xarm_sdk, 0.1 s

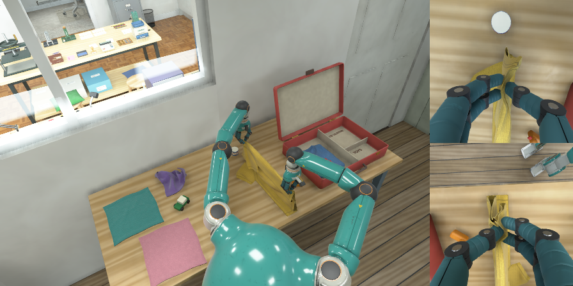R 447 58 188, 1 0 -100, -87 48 -1, 0, tips 0 -5 145, 12 7 147, -12 7 146. L 654 431 183, 0 0 -100, 88 -48 -1, 0, tips 0 12 145, 12 -5 147, -12 -6 147. Base. Camera -453 -215 1334, 59 45 -67, 54 -83 -9
right.set_servo_cartesian([446.9, 58.3, 187.6, -179.4, 0.3, -119.0])
right.set_gripper_position(0)
right.move_thumb(0.0, -5.0, 145.4)
right.move_index(11.5, 7.4, 146.5)
right.move_middle(-11.5, 6.8, 146.2)
left.set_servo_cartesian([654.4, 431.3, 182.9, -179.7, -0.1, 61.2])
left.set_gripper_position(0)
left.move_thumb(0.0, 11.9, 145.1)
left.move_index(11.5, -4.7, 146.8)
left.move_middle(-11.5, -5.8, 146.5)
base.move(0.0, 0.0, 0.0)

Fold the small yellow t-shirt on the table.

right.set_servo_cartesian([450.1, 56.7, 190.6, -179.3, 0.3, -119.0])
right.set_gripper_position(1)
right.move_thumb(0.0, 24.4, 125.8)
right.move_index(11.5, -16.2, 133.8)
right.move_middle(-11.5, -16.3, 133.6)
left.set_servo_cartesian([656.3, 430.2, 185.9, -179.5, -0.8, 61.2])
left.move_thumb(0.0, -17.4, 127.3)
left.move_index(11.5, 19.4, 132.9)
left.move_middle(-11.5, 17.2, 133.6)
base.move(0.0, -0.3, 0.0)
